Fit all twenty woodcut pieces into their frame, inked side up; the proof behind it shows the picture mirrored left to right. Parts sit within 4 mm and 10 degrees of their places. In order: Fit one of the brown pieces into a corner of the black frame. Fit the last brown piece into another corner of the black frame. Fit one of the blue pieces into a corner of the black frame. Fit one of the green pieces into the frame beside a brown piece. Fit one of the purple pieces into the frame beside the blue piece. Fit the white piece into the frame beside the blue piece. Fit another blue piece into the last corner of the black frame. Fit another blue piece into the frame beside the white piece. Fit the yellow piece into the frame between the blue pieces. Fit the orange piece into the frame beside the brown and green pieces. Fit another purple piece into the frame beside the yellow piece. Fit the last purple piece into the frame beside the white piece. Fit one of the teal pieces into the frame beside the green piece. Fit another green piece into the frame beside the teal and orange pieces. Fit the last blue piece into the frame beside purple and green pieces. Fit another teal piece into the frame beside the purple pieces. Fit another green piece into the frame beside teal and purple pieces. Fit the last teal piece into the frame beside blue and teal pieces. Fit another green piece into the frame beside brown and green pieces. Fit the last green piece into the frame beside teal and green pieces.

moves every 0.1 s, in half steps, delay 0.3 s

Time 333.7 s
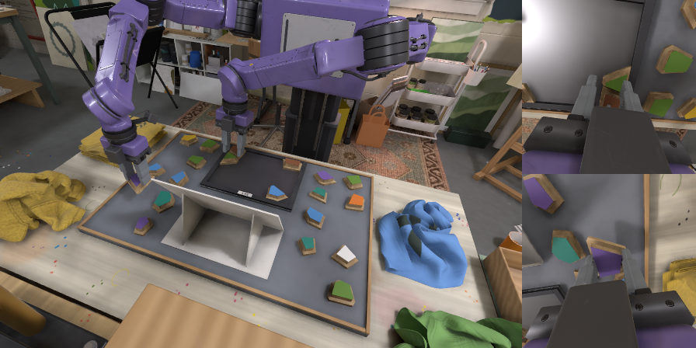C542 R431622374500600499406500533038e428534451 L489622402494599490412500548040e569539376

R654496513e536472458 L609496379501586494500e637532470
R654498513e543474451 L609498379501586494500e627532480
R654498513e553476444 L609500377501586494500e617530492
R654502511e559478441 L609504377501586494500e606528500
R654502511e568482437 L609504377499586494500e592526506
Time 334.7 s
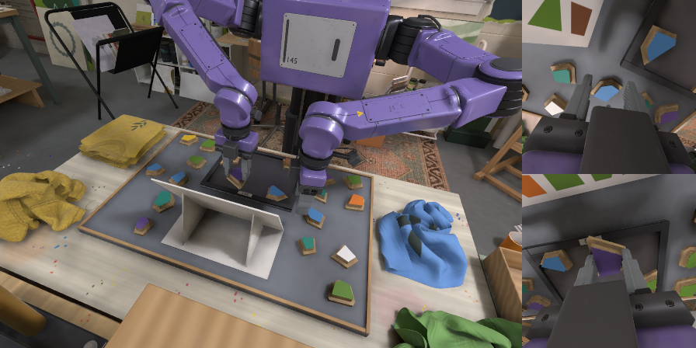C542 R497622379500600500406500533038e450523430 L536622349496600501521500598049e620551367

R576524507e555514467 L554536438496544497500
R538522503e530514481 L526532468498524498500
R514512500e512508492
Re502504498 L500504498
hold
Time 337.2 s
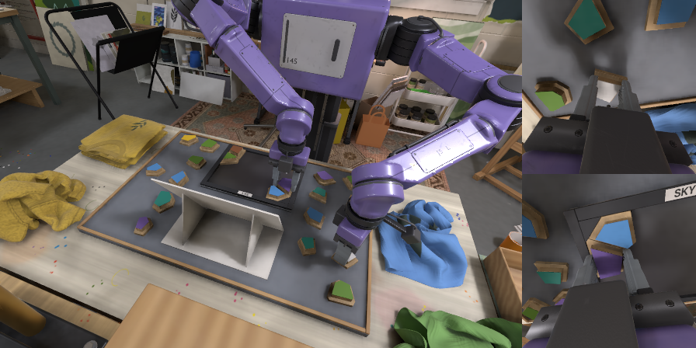C542 R524632380500600500406500533041e468528419 L555634328500600500566500575033e625558369

R459450505500502500500e463470528 L473438526500468500500
R415464507500504500500e436474541 L446452553500436500500
R377478509500506500506e415482554 L421472577500406500500e459472489
R350490510500508500500e401492566 L402486592500386500500e442472486
R341496512500510500500e402500572 L397492598500380500500e429472487
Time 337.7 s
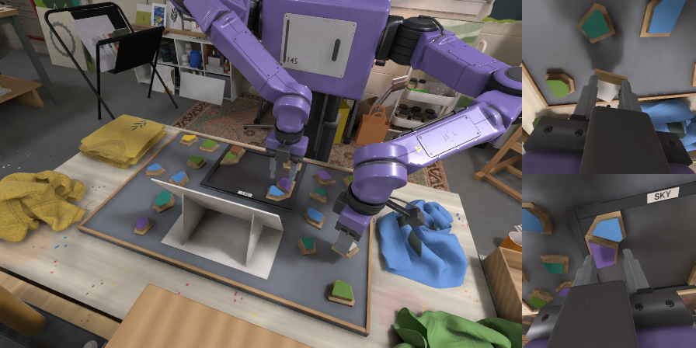C542 R518623380500600500406500534041e462523423 L551623331500600499552501585033e625553368

R341498512500510500500e407506577 L399496600502378500500e421468490
R343498513502510500500e417510579 L401498600502378500500e412466493
R343500513502510502500e425516578 L401502598502376500500e405466499
R344504511502510502500e434520576 L401504598500376500500e399468507
R346506511500508502500e442524573 L402506596500378500500e396468512
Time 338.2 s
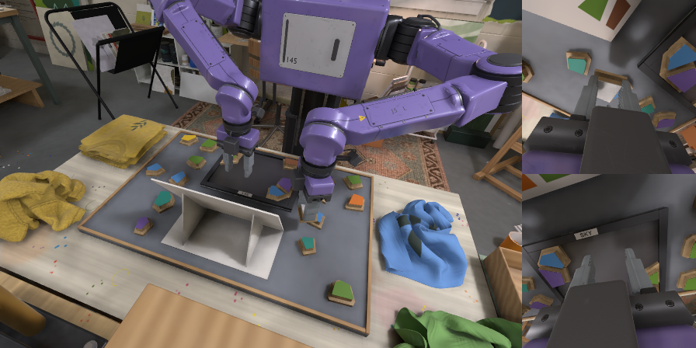C542 R485621382500600499408501540047e441523439 L529621352500600500468501595033e610546366

R354510511500508500500e454526563 L407508591500386502500e399472519
R385524508e468526543 L426518572500410502500e417484520
R420536506e482526519 L450524550500438502500
R461532503500502502500e491520505 L475522524502466502500
hold
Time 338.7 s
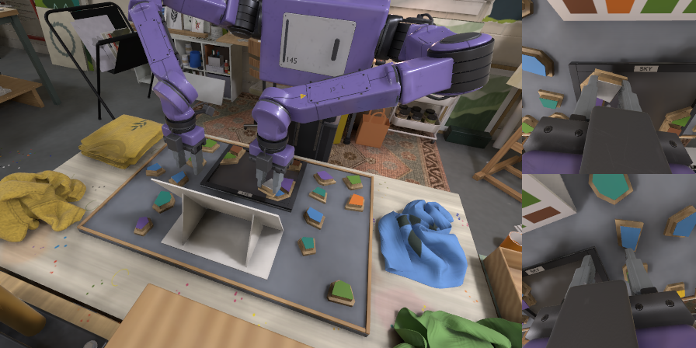C542 R453623385500600500411501546047e428528454 L509623372501600500407501537033e588540368

hold
L502500500500500500500
R500500500
hold
R498508500 L500510500
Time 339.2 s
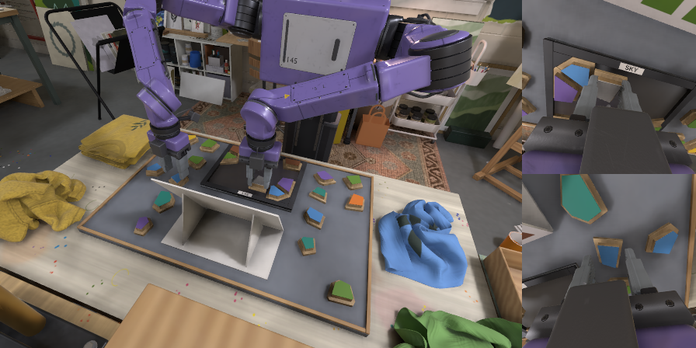C542 R448627385500600500412500547047e427530455 L506626375500600500403500523033e584540369

R500514500 L502520500
R500520500 L502526502
R500522500 L500524502
R500524502 L500518500
R500522502 L500514498
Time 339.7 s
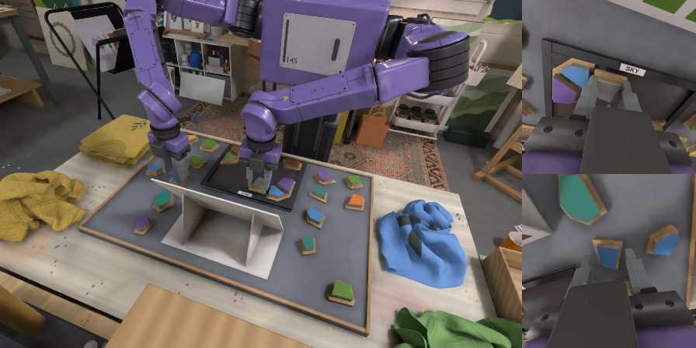C542 R447629385500600500412500547047e427531454 L506629375501600500403500523033e583542369

R500518500 L503508496
L503506496
R502506500
R502502500500500500483 L502502498500500500503
hold
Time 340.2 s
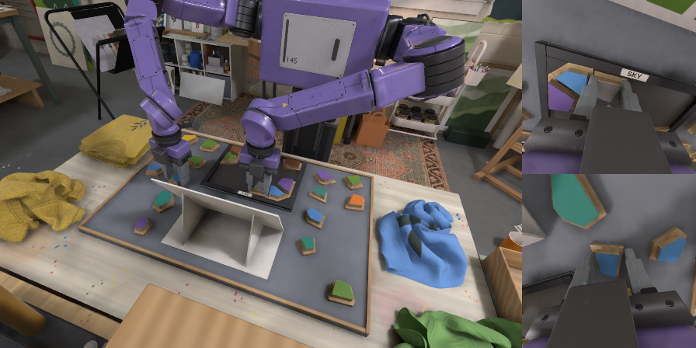C542 R447634385500600500412500547047e427533453 L506632375500600500403500523033e583543369

hold
L500500500
R500496500 L500498500
R500478500 L500480500
R502458500 L502458498e513482498
R514440500500494500500 L518446491500502500500
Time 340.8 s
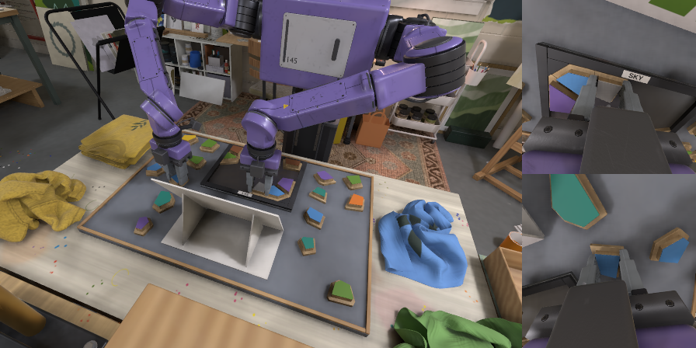C542 R447634385500600500412500547032e428533453 L506632375500600500403500523036e583543369

R532434502502486500500e502476513 L542448479500508500500
R567448502502470500500 L585462454500516500500
R597470503502458500500 L624476433500522500519e625488484
R615490502500448500500 L648494421500526500500e646502489
R615504504500448500500 L648506421500526500500e644514499
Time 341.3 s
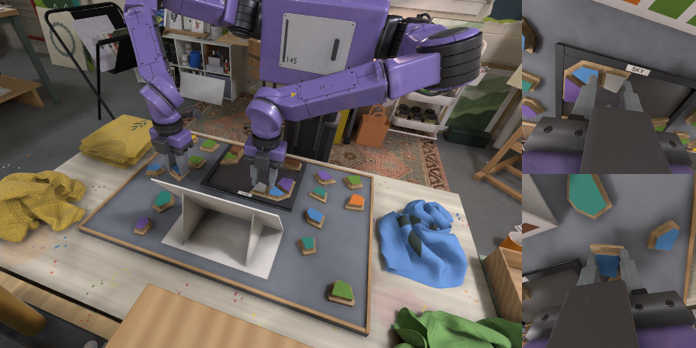C542 R452623385500600500408500540032e428528455 L512622371500600500404500527036e591538368

R593520504500458500500 L621526436500520500500e609522505
R562530505500472498500 L583540458500514498500e572530505
R532526504500486498500 L542536479e534524502
R510514500 L516520491e512514500
Le500502500
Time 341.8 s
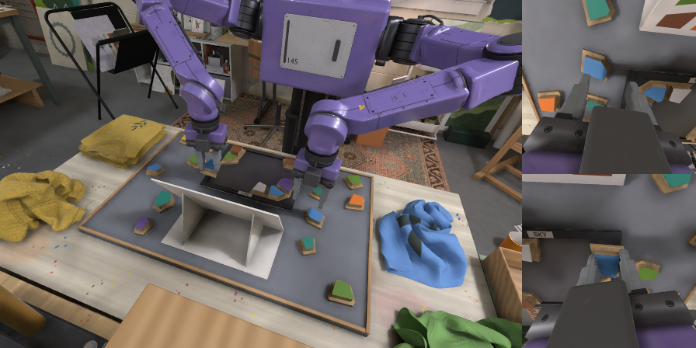C542 R474624386499600500400499508032e433527446 L540625357499600500409499542055e618541367

hold
hold
hold
hold
R500512502 L498508498
